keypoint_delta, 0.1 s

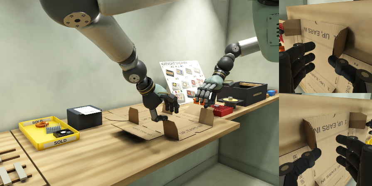R 297 226 929, -52 73 -44, -55 -68 -48, 27, tips 0 -17 142, 23 28 146, 0 28 146, -23 28 146. L 104 228 762, 51 74 44, -57 68 -47, 24, tips 0 14 141, 23 -27 147, 0 -27 147, -23 -27 147. Base. Camera 321, 0 19 98, 100 0 0

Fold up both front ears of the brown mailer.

R515505512508509507493490493t500485504i500500500m500500500r500500500 L484505486493509494508490507t500515505i500500500m500500500r500500500 B500500500
